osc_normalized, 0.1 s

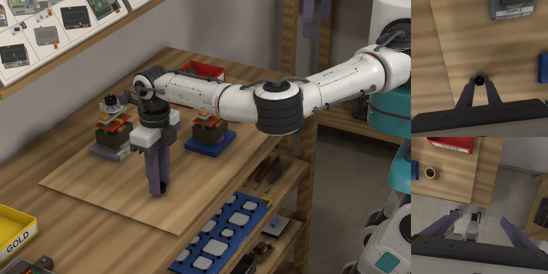R 355 -153 205, 0 0 -100, 0 -100 0, 128. L 491 473 37, 0 0 -100, -4 -100 0, 29. Base. Camera -198 1517 955, 40 -74 -54, -89 -46 -3

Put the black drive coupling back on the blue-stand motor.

[0.000, 0.000, 0.000, 0.000, 0.000, 0.000, -1.00, -0.001, -0.005, 0.113, 0.000, 0.000, 0.000, 0.71, 0.000, 0.000, 0.000]
